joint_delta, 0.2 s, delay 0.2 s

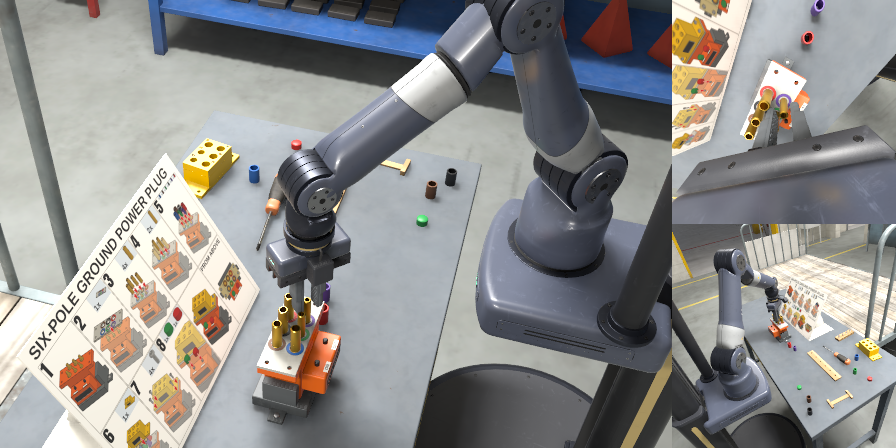R joints -41 37 85 0 59 86, 412 306 982, 0 0 -100, -71 -71 0, 21. Torso joints 541. Base. Camera 187 1100 1893, 17 -72 -68, -96 -27 4

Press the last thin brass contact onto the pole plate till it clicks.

R501486490500524500500 B500500500
